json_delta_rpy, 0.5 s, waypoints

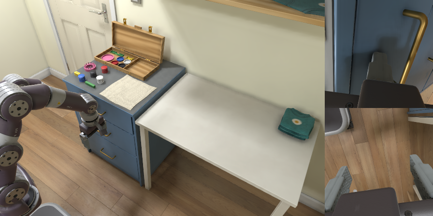R 423 -206 906, 4 9 -100, 100 0 4, 94. L 697 137 740, 77 -6 -63, -63 0 -77, 0. Base. Camera 10 -854 1751, 60 42 -68, 57 -82 0

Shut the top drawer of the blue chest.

{"right": {"position": {"x": 0.2, "y": 0.5, "z": -0.2}}, "left": {"position": {"x": 5.9, "y": -0.1, "z": -0.2}, "rotation": {"roll": 0.0, "pitch": -0.1, "yaw": -0.1}}, "base": {"forward": 0.2, "left": 0.4, "turn_left": 0.0}}
